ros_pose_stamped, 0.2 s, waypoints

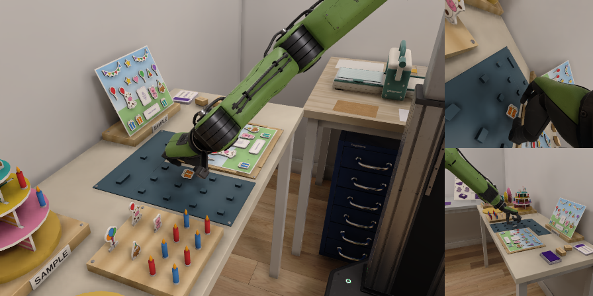R 261 -607 21, -47 -6 -88, -3 -100 8, 20, tips 17 22 106, 17 72 108, 7 43 74, -10 40 66. Base. Camera 917 -229 522, -79 -35 -51, -40 92 -1
pose: {position: {x: 0.2606, y: -0.6068, z: 0.0211}, orientation: {x: 0.969, y: -0.024, z: -0.244, w: 0.035}}
gripper: {position: 0.0203}
thumb: {thumb_x: 0.0166, thumb_y: 0.0223, thumb_z: 0.1061}
index: {index_x: 0.0166, index_y: 0.0719, index_z: 0.1078}
middle: {middle_x: 0.0066, middle_y: 0.0433, middle_z: 0.0737}
ring: {ring_x: -0.0098, ring_y: 0.0401, ring_z: 0.0660}
base: {forward: 0.0000, left: 0.0000, turn_left: 0.000}

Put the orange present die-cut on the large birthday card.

pose: {position: {x: 0.2643, y: -0.6052, z: 0.0091}, orientation: {x: 0.969, y: -0.022, z: -0.244, w: 0.029}}
gripper: {position: 0.0213}
thumb: {thumb_x: 0.0163, thumb_y: 0.0216, thumb_z: 0.1062}
index: {index_x: 0.0160, index_y: 0.0724, index_z: 0.1077}
middle: {middle_x: 0.0066, middle_y: 0.0436, middle_z: 0.0734}
ring: {ring_x: -0.0098, ring_y: 0.0399, ring_z: 0.0651}
base: {forward: 0.0001, left: 0.0000, turn_left: -0.001}
